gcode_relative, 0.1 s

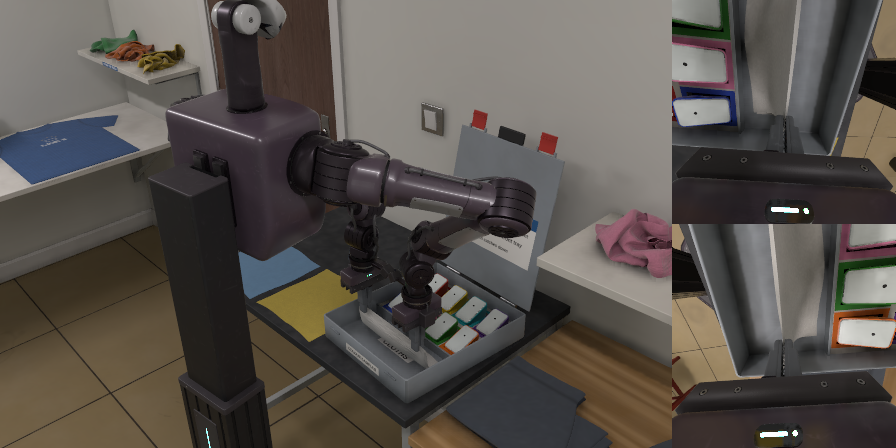R 277 -239 91, 0 0 -100, 98 -20 0, 2. L 319 -44 91, 0 0 -100, -98 20 0, 2. Base. Camera -778 -1049 1137, 62 62 -48, 68 -73 -6

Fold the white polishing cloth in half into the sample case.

T1 G91 G1 X-4.6 Y1.0 Z-6.3 A0.0 B0.0 C0.0 S2.9
T2 G91 G1 X-4.9 Y1.3 Z-5.7 A0.0 B0.0 C0.0 S3.0
